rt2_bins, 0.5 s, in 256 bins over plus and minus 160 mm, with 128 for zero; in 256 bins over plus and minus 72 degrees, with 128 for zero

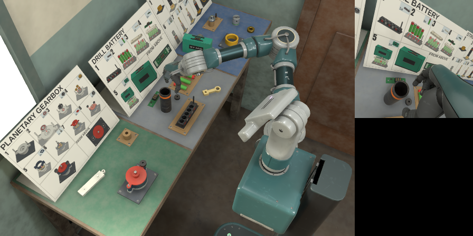R 531 -281 161, 4 9 -100, 89 -45 0, 33, tips 15 14 124, 15 80 125, 6 43 74, -10 40 66, -22 39 59. Base. Camera 39 548 1265, 29 -51 -81, -88 -47 -2

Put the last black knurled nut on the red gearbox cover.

0 137 85 57 120 131 144 169 128 128 128 128 128 128 128 128 128 128 128 128 128 128 128 128 128 128
